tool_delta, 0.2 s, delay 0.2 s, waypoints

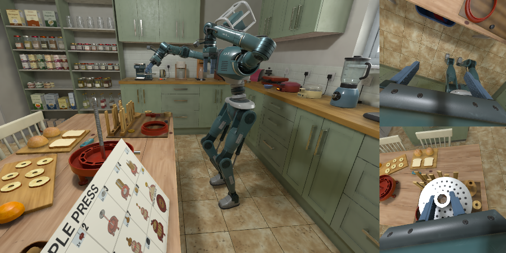R -306 97 1355, -63 74 -23, -34 0 94, 33. L 108 70 1078, 0 100 0, -23 0 97, 110. Base. Camera 490, 1 35 93, 100 -2 0

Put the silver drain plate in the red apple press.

R501499499500500498467 L500499500500500500500 B512519505
